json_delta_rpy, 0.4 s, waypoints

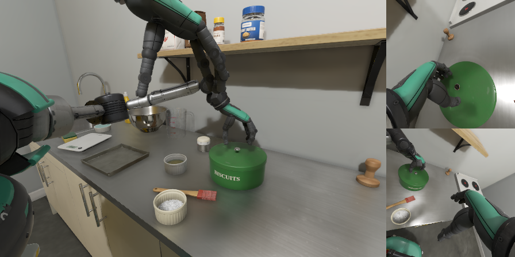R 358 70 1267, 0 0 -100, 100 0 0, 96, tips 15 -12 123, 21 106 124, 4 106 125, -13 107 122, -28 104 102. L 612 307 1042, -1 1 -100, -95 32 1, 66, tips 15 -6 124, 21 -87 126, 4 -87 125, -12 -87 122, -27 -92 108. Camera 286 -229 1301, 28 91 -32, 95 -31 -4

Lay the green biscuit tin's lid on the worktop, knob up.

{"right": {"position": {"x": 0.1, "y": 0.2, "z": 0.0}}, "left": {"position": {"x": -0.1, "y": -3.1, "z": -14.0}, "grip": 0.37, "thumb": {"thumb_x": 0.0, "thumb_y": -16.7, "thumb_z": 0.0}, "index": {"index_x": 0.0, "index_y": 12.9, "index_z": 0.0}, "middle": {"middle_x": 0.0, "middle_y": 12.6, "middle_z": 0.1}, "ring": {"ring_x": 0.0, "ring_y": 12.6, "ring_z": 0.0}, "little": {"little_x": 0.1, "little_y": 18.3, "little_z": 1.2}}}
